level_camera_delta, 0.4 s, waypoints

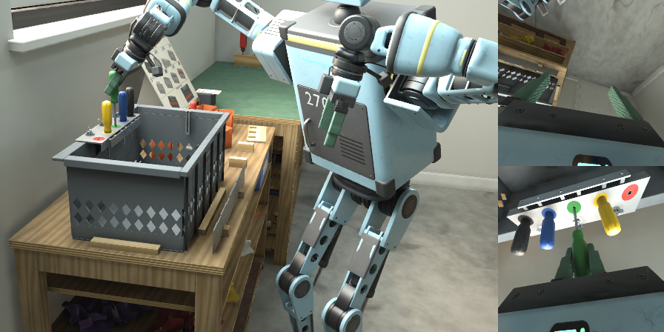R -370 354 1481, -55 83 8, -15 0 -99, 25. L 181 320 1058, -21 98 1, -3 0 -100, 110. Base. Camera 703, 2 36 93, 100 -5 0

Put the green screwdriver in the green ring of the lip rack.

R500506500500500500487 B500500500
